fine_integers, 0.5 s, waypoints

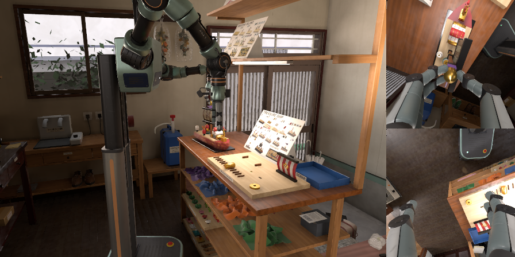R 411 -360 363, 0 0 -100, 0 100 0, 126, tips 0 -75 146, 12 74 147, -12 74 147. L 425 532 318, 0 0 -100, -73 -69 0, 16, tips 0 19 145, 12 -12 146, -12 -16 147. Base. Camera 335 -1398 593, -2 97 -24, 100 2 -1
41102,-36050,36271,8,-31394,0,12610,0,-7490,14558,1151,7364,14674,-1152,7365,14674,42539,53157,31777,-28837,12431,28,1598,0,1893,14482,1151,-1248,14591,-1151,-1582,14666,0,0,0

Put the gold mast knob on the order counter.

41085,-36060,36271,9,-31384,5,12610,0,-7487,14560,1152,7360,14675,-1151,7360,14675,42741,53030,31869,-30986,-5241,74,133,0,781,14073,1151,-495,14306,-1151,-557,14331,4,19,-5
